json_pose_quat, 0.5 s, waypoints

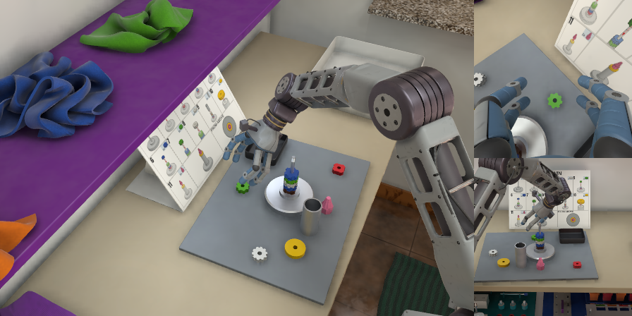R 828 -402 944, 48 37 -79, 60 -80 -1, 80, tips 18 -49 147, 18 48 147, -18 48 147, -18 -48 146. Base. Camera 669 422 1821, 14 -69 -71, -98 -19 -1
{"arm": {"position": [0.828, -0.402, 0.944], "rotation": [0.105, -0.898, -0.301, -0.302], "gripper": 0.080, "thumb": [0.018, -0.049, 0.147], "index": [0.018, 0.048, 0.147], "middle": [-0.018, 0.048, 0.147], "ring": [-0.018, -0.048, 0.146]}, "base": [0.000, 0.000, 0.000]}

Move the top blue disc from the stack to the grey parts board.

{"arm": {"position": [0.782, -0.399, 1.027], "rotation": [0.141, -0.854, -0.408, -0.291], "gripper": 0.081, "ring": [-0.018, -0.049, 0.146]}}
